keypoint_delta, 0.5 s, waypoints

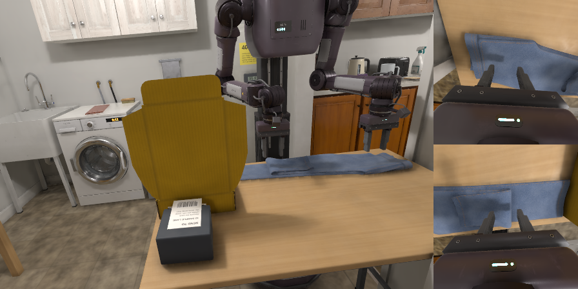R 176 359 824, 0 100 0, -100 0 -2, 49. L 540 361 811, 0 100 0, -100 0 -9, 50. Base. Camera 436, -3 35 94, 100 8 0

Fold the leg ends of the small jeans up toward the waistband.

R377531502495500506505500496 L500500500 B500500500
